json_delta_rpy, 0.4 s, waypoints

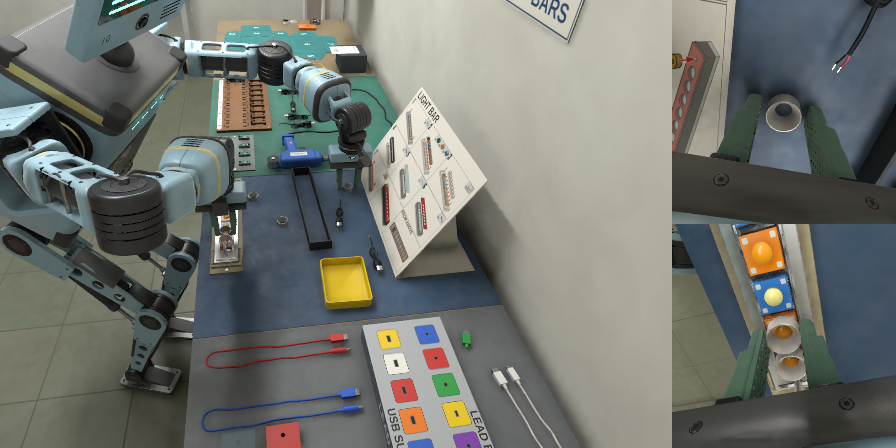R 376 -132 47, 0 0 -100, 96 27 -1, 27. L 643 130 16, 0 0 -100, -96 -27 0, 38. Base. Camera 692 -895 770, -6 75 -66, 99 11 4

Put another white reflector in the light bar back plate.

{"right": {"position": {"x": 0.0, "y": 0.0, "z": -1.0}, "grip": 0.35}, "left": {"position": {"x": -0.1, "y": 0.0, "z": 0.1}, "rotation": {"roll": 0.0, "pitch": 0.0, "yaw": 0.1}, "grip": 0.22}}
